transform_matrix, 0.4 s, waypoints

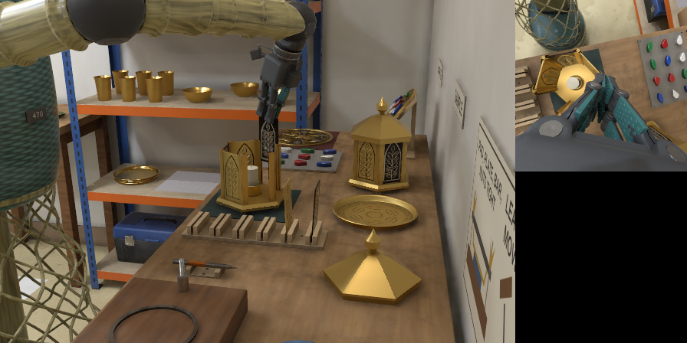R 648 279 214, -36 15 -92, 36 93 1, 2. Base. Camera 1130 -951 502, -37 88 -31, 93 38 -2
matrix: -0.860 0.365 -0.358 0.648 0.333 0.931 0.149 0.279 0.387 0.009 -0.922 0.214; gripper: 0.002
base: 0.000 0.000 0.000

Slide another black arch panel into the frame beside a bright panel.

matrix: -0.860 0.365 -0.356 0.648 0.334 0.931 0.149 0.279 0.386 0.009 -0.922 0.165; gripper: 0.000
